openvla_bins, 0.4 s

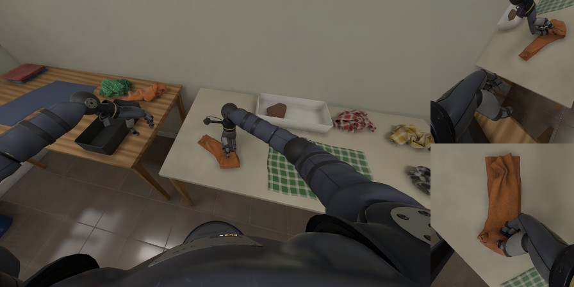R 63 57 723, 14 99 2, -11 -1 99, 3, tips 15 41 123, 21 59 125, 4 59 125, -12 57 122, -28 57 109. L -320 -65 647, 1 58 82, -72 57 -40, 50, tips 15 -14 125, 21 -79 125, 4 -79 125, -13 -80 122, -27 -82 109. Base. Head -8 55. Camera 1468, 0 -57 -82

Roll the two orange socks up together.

128 127 127 128 128 128 55 128 124 128 128 132 128 128 132 128 128 133 128 128 132 128 128 128 128 128 128 128 133 128 128 128 128 128 128 128 128 128 128 128 128 128 128 128 128 128 128 128 128
